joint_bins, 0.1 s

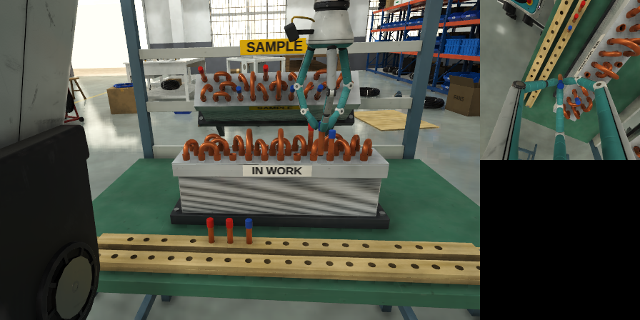R joints 66 64 -69 124 81 -95 59, 479 -288 247, 0 0 -100, 100 0 0, 11, tips 0 -11 199, 11 6 199, -11 6 199. Torso joints 444. Base. Camera -121 -179 405, 93 9 -36, 8 -100 -3

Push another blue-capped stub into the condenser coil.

135 118 125 116 129 126 126 0 128 128 128 128 128 128 128 128 128 128 128 128 128
